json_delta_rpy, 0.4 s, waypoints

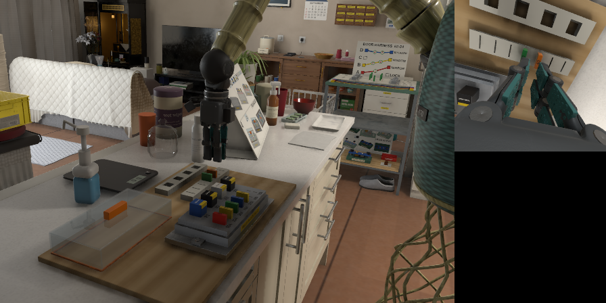R 692 -67 104, -1 0 -100, -33 -95 0, 14. Base. Camera 567 990 472, 8 -94 -32, -99 -10 4

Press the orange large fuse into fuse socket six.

{"arm": {"position": {"x": 7.6, "y": -15.3, "z": -28.0}, "rotation": {"roll": -0.2, "pitch": -0.3, "yaw": -0.1}}, "base": {"forward": -0.1, "left": 0.0, "turn_left": 0.0}}
